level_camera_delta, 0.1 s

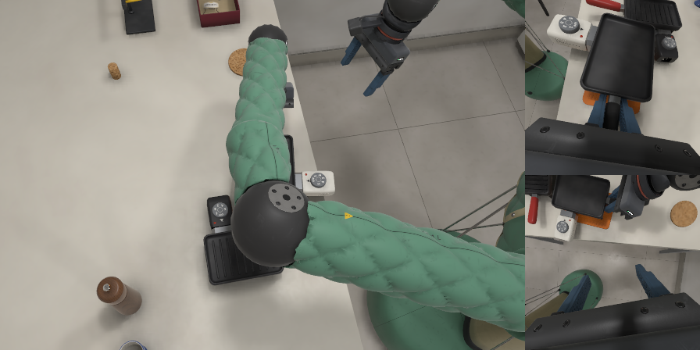R 239 814 595, -27 95 -14, -48 -1 88, 79. L 54 959 523, 5 77 -63, -100 3 -3, 22. Camera 1017, 4 92 40, 100 -4 0

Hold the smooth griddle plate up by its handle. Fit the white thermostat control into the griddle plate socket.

R501499500500500500500 L501498500497500500478
